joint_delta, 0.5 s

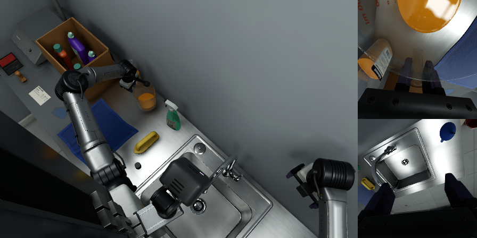R joints 128 26 -107 79 -57 97 -130, 550 -140 550, 0 0 -100, 0 -100 0, 94. L joints 0 102 -40 84 -76 54 -73, 301 725 158, -4 8 -100, -86 -51 0, 22. Torso joints 511. Base. Camera 156 -99 1386, 20 39 -90, 86 -50 -2

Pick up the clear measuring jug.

R500500500499500500500500 L485560427597540419733478 B500500500
